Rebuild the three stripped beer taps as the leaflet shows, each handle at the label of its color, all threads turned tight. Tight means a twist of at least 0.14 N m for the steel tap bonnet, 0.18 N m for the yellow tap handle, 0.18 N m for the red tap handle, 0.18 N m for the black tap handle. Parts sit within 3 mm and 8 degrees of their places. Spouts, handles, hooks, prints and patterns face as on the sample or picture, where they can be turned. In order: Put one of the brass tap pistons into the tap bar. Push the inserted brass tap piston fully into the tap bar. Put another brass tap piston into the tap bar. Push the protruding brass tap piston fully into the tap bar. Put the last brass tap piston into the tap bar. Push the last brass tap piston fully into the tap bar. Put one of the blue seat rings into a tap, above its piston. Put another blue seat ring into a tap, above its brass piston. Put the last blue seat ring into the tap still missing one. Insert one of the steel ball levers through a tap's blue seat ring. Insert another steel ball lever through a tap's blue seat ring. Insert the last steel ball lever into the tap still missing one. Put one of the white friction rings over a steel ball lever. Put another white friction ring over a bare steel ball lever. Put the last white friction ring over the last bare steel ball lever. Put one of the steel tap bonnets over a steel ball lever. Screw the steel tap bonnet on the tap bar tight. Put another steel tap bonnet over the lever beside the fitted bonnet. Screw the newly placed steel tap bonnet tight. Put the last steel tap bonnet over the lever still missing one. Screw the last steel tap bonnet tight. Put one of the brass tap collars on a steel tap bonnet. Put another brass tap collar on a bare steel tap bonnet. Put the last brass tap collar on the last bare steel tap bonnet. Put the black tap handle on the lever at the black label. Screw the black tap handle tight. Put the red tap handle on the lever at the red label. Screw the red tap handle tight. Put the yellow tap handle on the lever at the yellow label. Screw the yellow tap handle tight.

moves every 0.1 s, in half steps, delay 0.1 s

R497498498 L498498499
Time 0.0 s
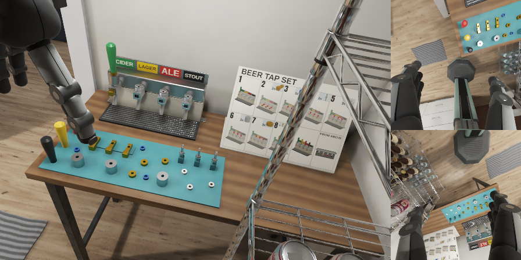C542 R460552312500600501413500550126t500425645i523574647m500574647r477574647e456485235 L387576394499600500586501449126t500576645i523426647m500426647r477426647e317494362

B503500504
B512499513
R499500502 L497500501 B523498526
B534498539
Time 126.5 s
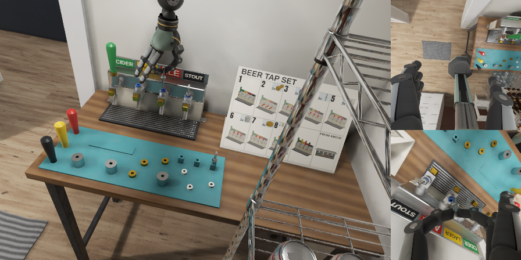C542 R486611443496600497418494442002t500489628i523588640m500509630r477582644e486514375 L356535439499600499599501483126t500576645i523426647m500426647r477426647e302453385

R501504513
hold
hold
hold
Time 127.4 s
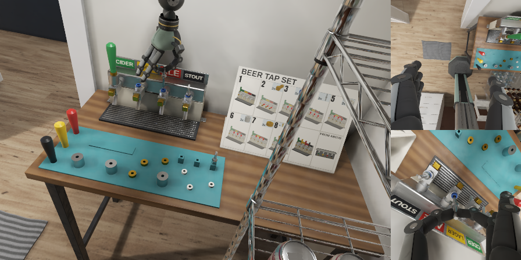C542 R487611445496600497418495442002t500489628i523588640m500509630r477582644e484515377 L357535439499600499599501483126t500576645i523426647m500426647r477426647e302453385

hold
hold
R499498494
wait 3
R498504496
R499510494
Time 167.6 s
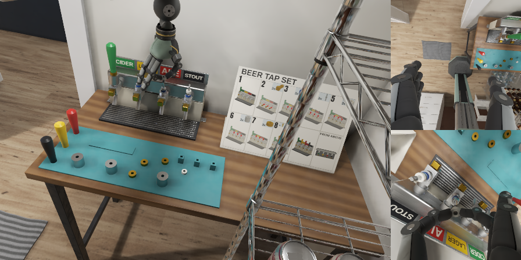C542 R487619445500600500418500443012t500484629i523588641m500514630r477578645e485520376 L357535439499600499599501483126t500576645i523426647m500426647r477426647e302453385

R498506496
R498504496
hold
hold
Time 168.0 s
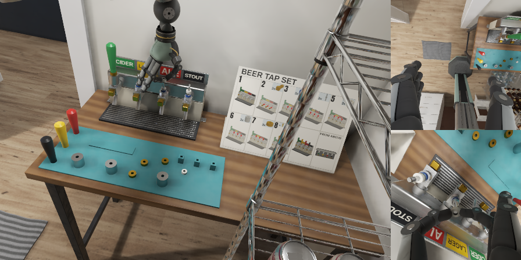C542 R487620445500600500418500443012t500484629i523588641m500514630r477578645e485521376 L357535439499600499599501483126t500576645i523426647m500426647r477426647e302453385

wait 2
R498514496
R498530496
R498530496
R497520498
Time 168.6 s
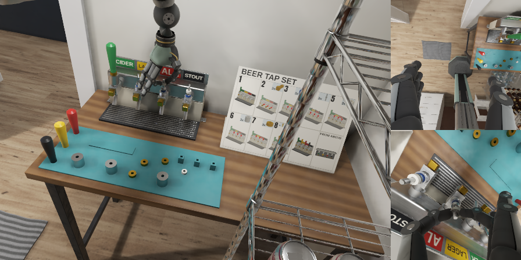C542 R487625445500600499418500443012t500484629i523588641m500514630r477578645e484524377 L357535439499600499599501483126t500576645i523426647m500426647r477426647e302453385

hold
R498500496
hold
hold
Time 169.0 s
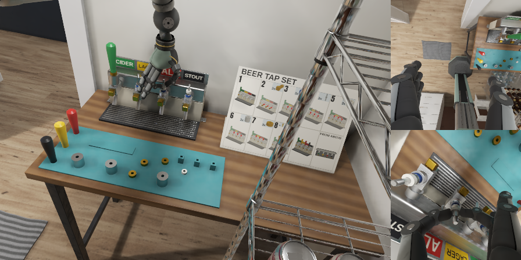C542 R487626445500600500418500443012t500484629i523588641m500514630r477578645e483525377 L357535439499600499599501483126t500576645i523426647m500426647r477426647e302453385

hold
Rt500502499m500495497
R497498498t500501500i500501500m500498499
Rt500499500m500501500
hold
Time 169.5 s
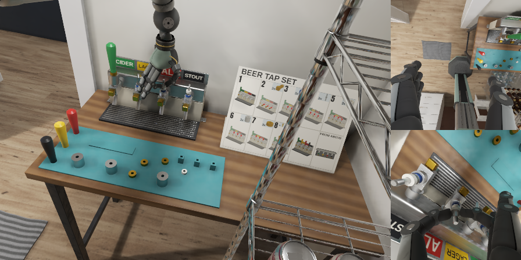C542 R487626445500600500418500443013t500484629i523587641m500514630r477578645e483525377 L357535439499600499599501483126t500576645i523426647m500426647r477426647e302453385

Rt500499500m500501500
Rt500499500m500501500
Rt500496500m500503500
Rt500492501i500504497m500507500r500508496
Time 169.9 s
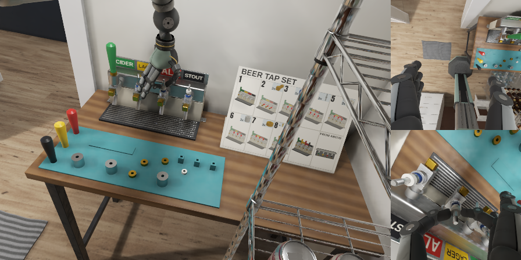C542 R487626445500600500418500443017t500482629i523588640m500516631r477578645e483525377 L357535439499600499599501483126t500576645i523426647m500426647r477426647e302453385

Rt500494500i500509493m500506500r500514492
Ri500511492r500517489
Rt500499500i500510492r500513491
Rr500511492
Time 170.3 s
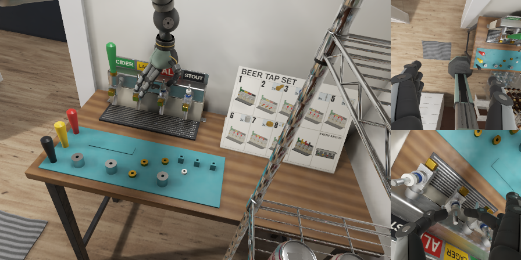C542 R487626445500600500418500443028t500476629i523599632m500522631r477594636e483525377 L357535439499600499599501483126t500576645i523426647m500426647r477426647e302453385

Ri500503497
Rr500505496
R498492496
R498472496r500502498
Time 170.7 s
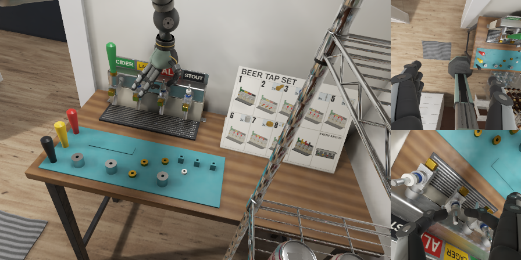C542 R487626445500600500418500443028t500476629i523599633m500522631r477601631e483525377 L357535439499600499599501483126t500576645i523426647m500426647r477426647e302453385

R498452489500496500500
R493448464500482500500
R492460437500464500500
R500492418500442500500
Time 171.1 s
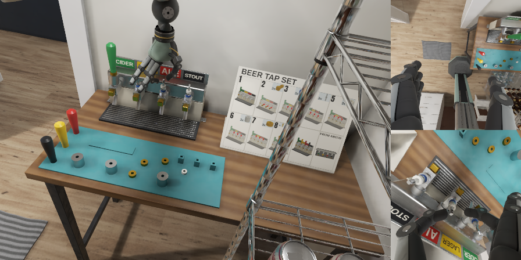C542 R486618441500600500424500435028t500476629i523599632m500522631r477602629e489519373 L356536439499600499599501483126t500576645i523426647m500426647r477426647e302453385

R514526408499426502500i500504496e550486445
R527550414499420502500e544500450
R535560427499422502500e534516460
R539566432499424502500e523520463
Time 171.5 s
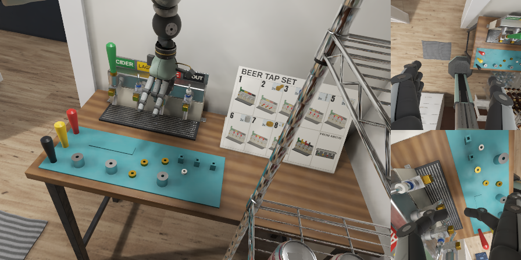C542 R490624423501600500469500405028t500476629i523599632m500522631r477602629e501516360 L357535439499600499599501483126t500576645i523426647m500426647r477426647e302454385

R539564432501422503500e527526460
R539564429502422501500e527534453
R539562429500422500500e522538457
R541564429500420500500e518536459
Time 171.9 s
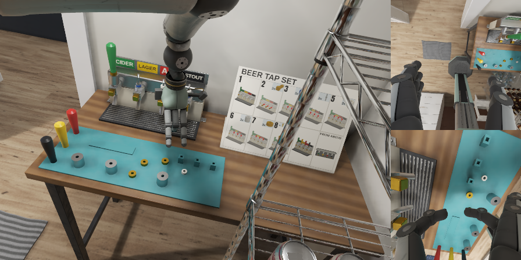C542 R500641406500600500535500406028t500476629i523599633m500522631r477602629e508524347 L357535439499600499599501483126t500576645i523426647m500426647r477426647e302454385

R541562433502422501500e515530464
R538562434502424501500e512528465
R535560439500430500500e508532471
R529556450500444500500
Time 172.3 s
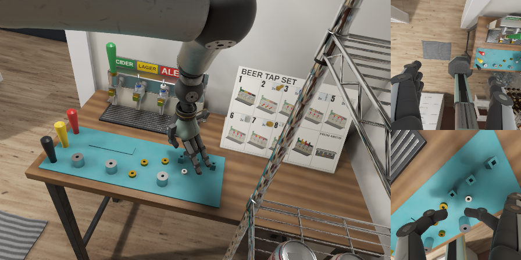C542 R509656392500600500580500439028t500476629i523599633m500522631r477602629e511530339 L357535439499600499599501483126t500576645i523426647m500426647r477426647e302454385

R522548464500458500500
R512536479501476498500
R502526489500490500500
R499512494500496500500
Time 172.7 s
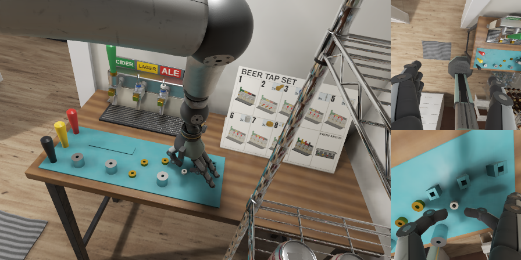C542 R513664387500600500590500457028t500476629i523599633m500522631r477602629e511534338 L357535439499600499599501483126t500576645i523426647m500426647r477426647e302454385

hold
hold
hold
hold
hold
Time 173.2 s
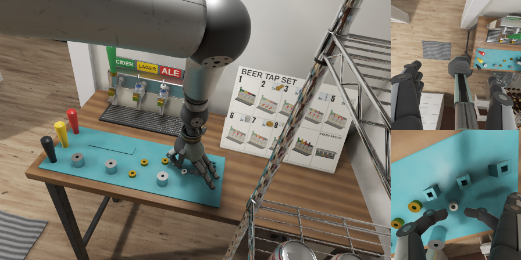C542 R513665387500600500591500458028t500476629i523599633m500522631r477602629e511535339 L357535439499600499599501483126t500576645i523426647m500426647r477426647e302454385

hold
hold
R497496501
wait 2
R498498499
hold
R498500499
R496508502
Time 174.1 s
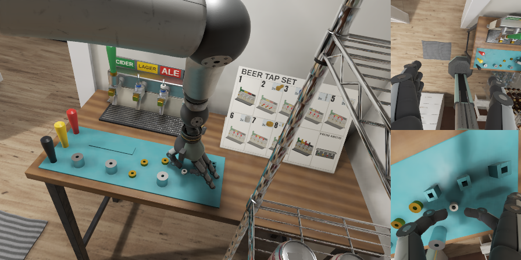C542 R513665387500600500591500458028t500476629i523599633m500522631r477602629e510535339 L357535439499600499599501483126t500576645i523426647m500426647r477426647e302454385

R495518504
R495520504
R497514501
R497506498
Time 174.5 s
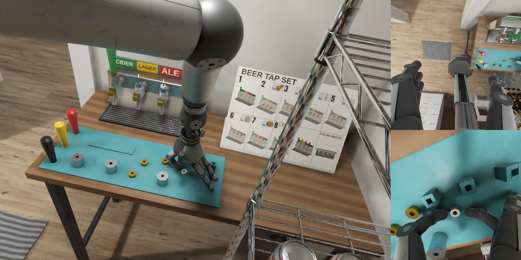C542 R512669388500600500591500458028t500476629i523599632m500522631r477602629e509537341 L357535439499600499599501483126t500576645i523426647m500426647r477426647e302454385

Ri500505495
Ri500506495
hold
Ri500504496
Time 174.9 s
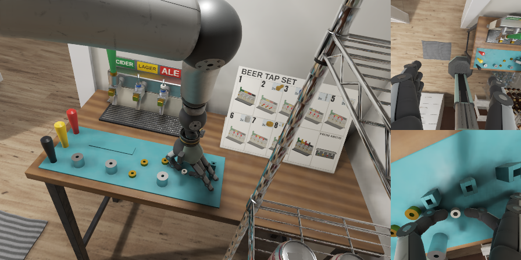C542 R512669388500600500591500458028t500477628i523602630m500522630r477602629e509537341 L357535439499600499599501483126t500576645i523426647m500426647r477426647e302454385

Rt500499501i500499500m500500501
hold
Ri500499501
Rt500501501m500499501
Rt500505501m500495501
Rt500508500m500492500
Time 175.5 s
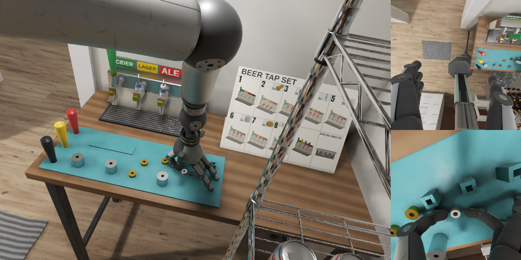C542 R512669388500600500591500458027t500477629i523603628m500522630r477602629e509537341 L357535439499600499599501483126t500576645i523426647m500426647r477426647e302454385

hold
R499502497t500501499i500498502m500498499r500499501
Rt500501499i500494505m500496498r500495504
R498496499i500494505r500494505
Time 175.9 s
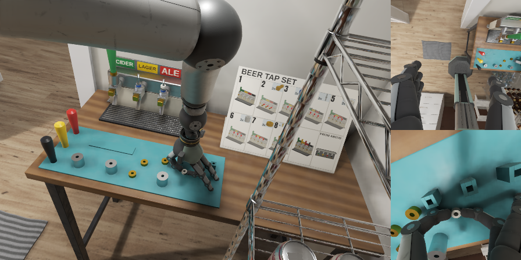C542 R512670388500600500591500458015t500483628i523602629m500515629r477602630e509538341 L357535439499600499599501483126t500576645i523426647m500426647r477426647e302454385

R494474501500504500500t500502500i500494505m500496499r500494505
R489450505500510500500t500503499i500494505m500496499r500494505
R480446515501520498500i500494505m500497499r500494505
R470458526500532500500t500502500i500493505m500499500r500493505
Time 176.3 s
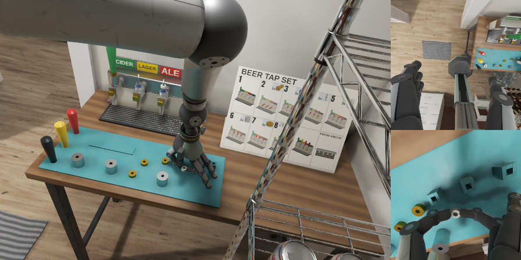C542 R512664389500600500589500455014t500483628i523596634m500514629r477596634e510535340 L357535439499600499599501483126t500576645i523426647m500426647r477426647e302454385

R467464531500538500500r500494504
R466466532500538500500i500499501r500497502
R467468531500536500500t500502499i500499500m500497499r500498501
R467466531500536500500r500498501
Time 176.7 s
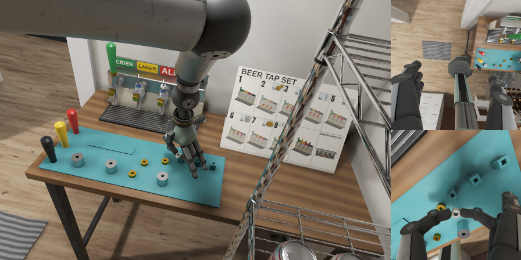C542 R504655396500600500572500430014t500483629i523591638m500515630r477589639e510532341 L357535439499600499599501483126t500576645i523426647m500426647r477426647e302454385

R467466531500536500500i500499500m500496499r500498501
R467466531500538500500t500503498i500496503m500496498r500496502
R468466529498538499500i500493504m500495498r500495503
R467466531498536499500r500494503e486490527
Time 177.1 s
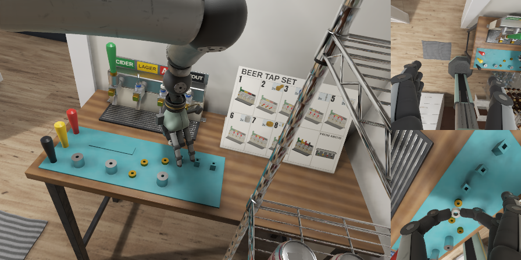C542 R498649402500600500552501415013t500483628i523589639m500514630r477587641e509531344 L357535439499600499599501483126t500576645i523426647m500426647r477426647e302454385

R466466532500536500500t500504499i500496502m500494498r500494503e486490527
R465468530500538500500i500496502e486494527
R467466531500538500500i500496502r500497502
R467464531501536498500
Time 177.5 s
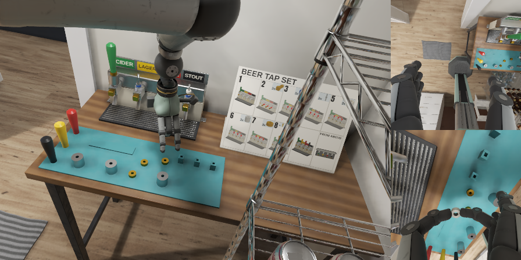C542 R491642410500600500523500403013t500484628i523582644m500514631r477580644e506529350 L357536439499600499599501483126t500576645i523426647m500426647r477426647e302454385

R468466529499536497500
R468466529498538499500m500495497r500499500
R467466531500538500500t500502499i500501499r500502499
R467468531500536500500i500502499r500503498
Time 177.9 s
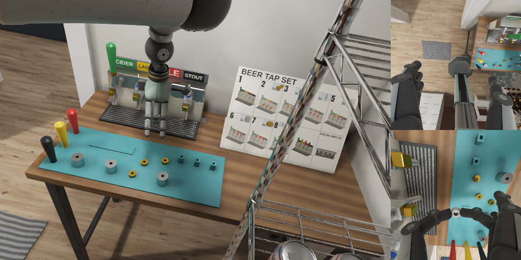C542 R485635416500600500498500400013t500484629i523579645m500514631r477578645e504528354 L357535439499600499599501483126t500576645i523426647m500426647r477426647e302454385

R467466531500536500500
R468466529500538500500t500503499i500502499r500502499
R468466529501538498500
R467466531501538498500t500504498i500499500m500494497r500499500
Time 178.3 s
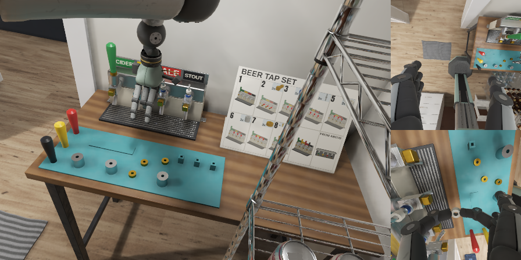C542 R478628423500600500470500404013t500484629i523581644m500514630r477581644e500527359 L357535439499600499599501483126t500576645i523426647m500426647r477426647e302454385

R467466531500538500500i500498501r500498501e472484534
R467466531500536500500i500498501r500497501e470476537
R467466531500536500500i500498501e468470536
R468466529500538500500e467464538
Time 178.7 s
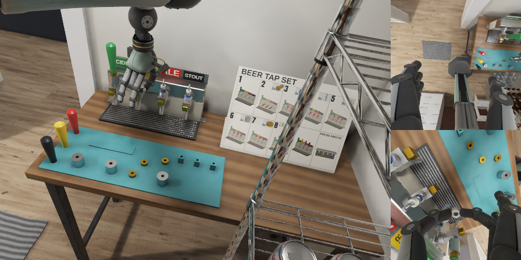C542 R472621431500600500445500417013t500484629i523580644m500514630r477580644e495524366 L357535439499600499599501483126t500576645i523426647m500426647r477426647e302453385

R470466533501536498500e464466538
R474474535498534499500e456474540 Le505502506
R480488547500528500500e448484544
R489500558501518498500
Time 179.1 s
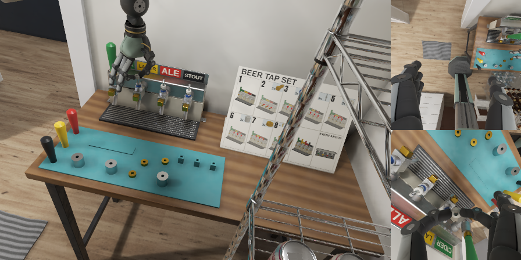C542 R465615438500600500424500435013t500484629i523579644m500514630r477578645e488517373 L357535439499600499599501483126t500576645i523426647m500426647r477426647e302454385

R498508549501510498500
R502510533500504500500
R503506514
hold
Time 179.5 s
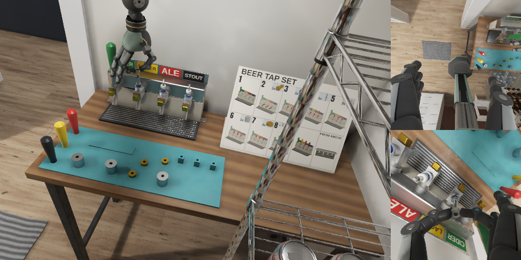C542 R464616449500600499418500443013t500484629i523579644m500514630r477578645e478518381 L356536439499600499599501483126t500576645i523426647m500426647r477426647e302454384

hold
hold
hold
hold
